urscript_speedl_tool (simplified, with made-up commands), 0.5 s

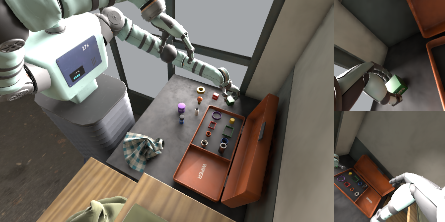R 14 301 462, 0 100 0, 88 0 -47, 81, tips 13 -10 103, 18 89 104, 3 90 105. L 337 756 700, 0 100 0, -97 0 -25, 45, tips 13 -10 104, 18 -69 106, 4 -67 105. Base. Camera 1527, -3 77 64, 100 3 0

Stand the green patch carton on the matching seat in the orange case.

right: speedl(in_tool([0.000, 0.000, 0.000, 0.00, 0.00, 0.00]), a=5)
right: rq_move(0)
right: set_thumb([0.000, 0.000, 0.000])
right: set_index([0.000, 0.000, 0.000])
right: set_middle([0.000, 0.000, 0.000])
left: speedl(in_tool([0.000, -0.001, 0.007, 0.00, 0.00, -0.01]), a=5)
left: rq_move(165)
left: set_thumb([0.000, -0.011, 0.000])
left: set_index([0.000, 0.017, 0.000])
left: set_middle([0.000, 0.015, 0.000])
set_base([0.000, 0.000, 0.000])
